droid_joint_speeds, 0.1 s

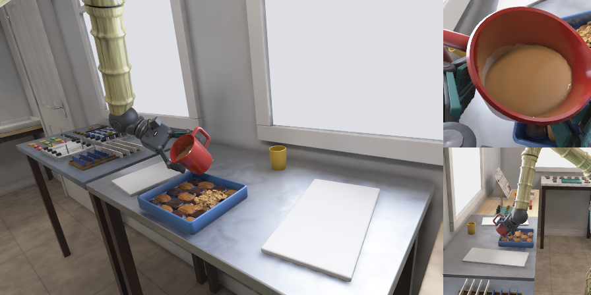R joints 128 -11 30 112 -89 -73 30, 686 -69 109, 43 -71 -56, -78 2 -63, 87. Torso joints 712. Base. Camera 193 -710 391, 67 68 -32, 68 -73 -12

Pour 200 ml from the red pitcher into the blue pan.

[-0.14, 0.02, 0.03, 0.12, -0.50, -0.39, 0.82, 0.31, 0.002, 0.000, 0.000, 0.00]
